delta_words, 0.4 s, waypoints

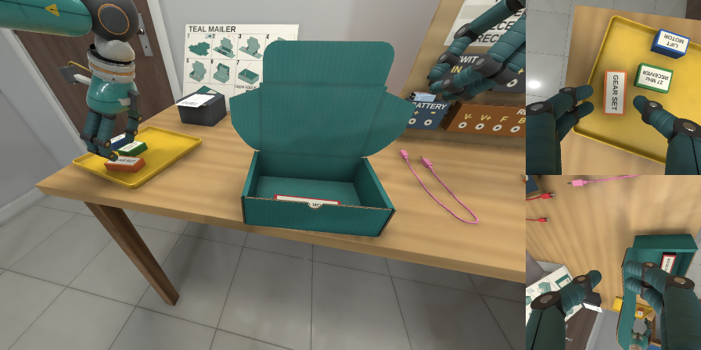R 262 64 306, -31 88 36, -25 29 -92, 28, tips 0 -23 146, 12 22 146, -12 22 146. L -306 204 366, -39 92 5, 14 1 99, 48, tips 0 33 146, 12 -32 147, -12 -32 147. Base. Head 12 38. Camera 272, 0 62 79, 100 0 0

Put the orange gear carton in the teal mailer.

R right 0 close 1t500500499i500500500m500500500 L left 2 down 41 away 1 tipaway 0 open 1t500500500i500500501m500499500 B500500500 E499500
